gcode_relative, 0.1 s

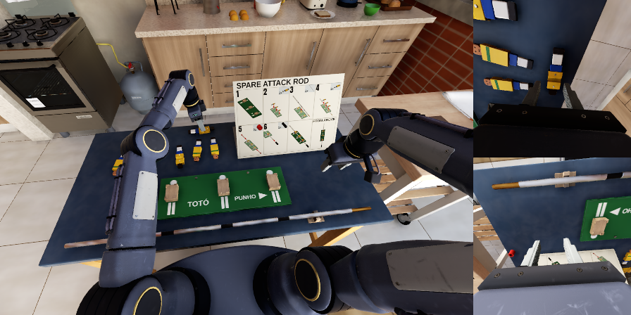R 342 -352 140, 20 0 -98, 0 100 0, 46. L 696 62 37, 2 -18 -98, 99 11 0, 46. Base. Camera 46 -11 637, 59 -8 -80, -13 -99 0

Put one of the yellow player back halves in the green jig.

G4 P0
